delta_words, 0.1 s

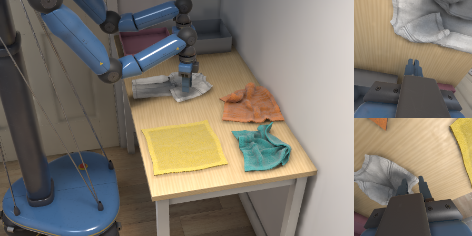R 37 1018 1584, 0 100 0, -25 0 -97, 30. L 26 995 1830, 0 100 0, -98 0 -21, 4. Base. Camera 1093, 0 60 80, 100 0 0

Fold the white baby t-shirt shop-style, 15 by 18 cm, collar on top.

R left 5 down 4 away 2 cw 7 L right 0 tipaway 0 open 3 B500500500
